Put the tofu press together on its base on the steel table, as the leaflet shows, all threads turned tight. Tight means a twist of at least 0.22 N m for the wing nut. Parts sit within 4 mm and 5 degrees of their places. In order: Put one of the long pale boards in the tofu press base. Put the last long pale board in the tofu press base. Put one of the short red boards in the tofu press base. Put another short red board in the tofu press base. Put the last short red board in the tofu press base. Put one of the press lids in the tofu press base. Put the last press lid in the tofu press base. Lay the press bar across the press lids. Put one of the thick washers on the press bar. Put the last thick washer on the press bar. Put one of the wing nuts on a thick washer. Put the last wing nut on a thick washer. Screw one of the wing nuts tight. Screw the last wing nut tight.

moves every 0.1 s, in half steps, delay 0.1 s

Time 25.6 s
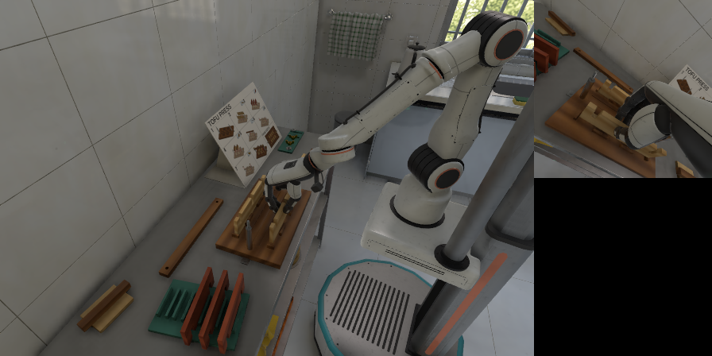C539 R512674427499600503408498539006t522553676i534579678m509580678r485560580l469559572e627549433

R500508502
R502508502
R502508502
R502508502
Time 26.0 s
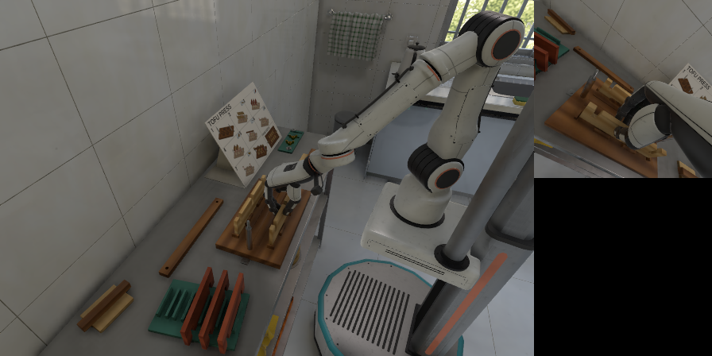C539 R512676427498600503408497539006t522553676i534579678m509580678r485560580l469559572e625549433

R502508502
R502508502
R500508502500500502500
hold
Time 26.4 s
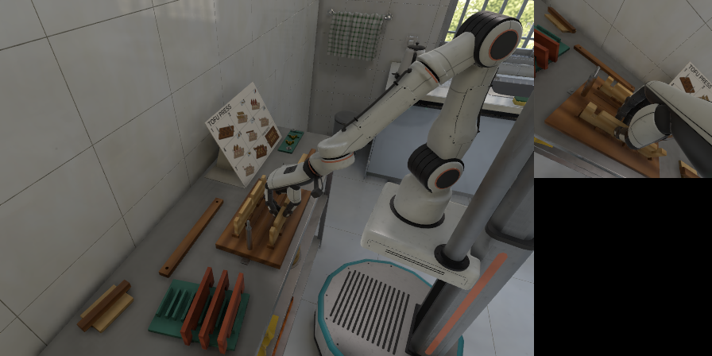C539 R512678427498600503408497539006t522553676i534579678m509580678r485560580l469559572e624549433

R502498502500500500500
hold
hold
hold
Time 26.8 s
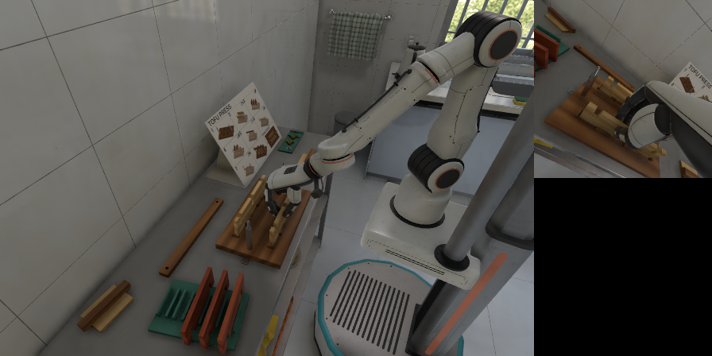C539 R512678427498600503408497539006t522553676i534579678m509580678r485560580l469559572e624549433

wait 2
Rt503521493i497489496m499489495
Rt501505499i499497499m500497499
R502498500t500499500i500501500m500501500
Rt500499500i500502500m500502500
Rt500499500i500502500m500502500
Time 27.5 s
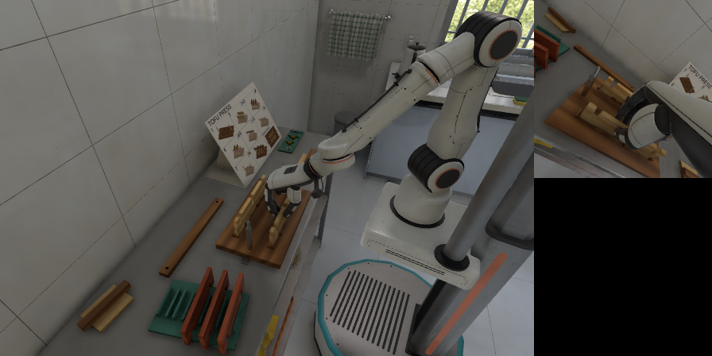C539 R512678427498600503408497539009t522550677i534581678m509581678r485560580l469559572e624549433

Rt500498500i500502500m500502500
Rt500496500i500505500m500505500r500499502l500499502
Rt500496500r501496505l500499504
Rr500498508l500498504
Rt500499500r500499506l501497508
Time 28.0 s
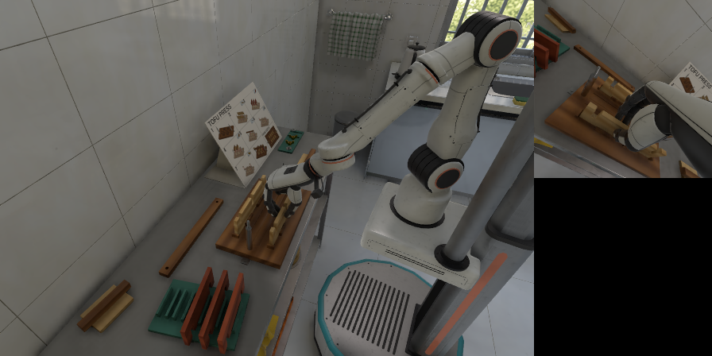C539 R512678427498600503408497539018t521547676i534586678m509586678r486558582l469558574e624549433

Rr500500504l501499505
Rr500500503l500501504
Rr500500503l501500502
Rr500500503l501499503
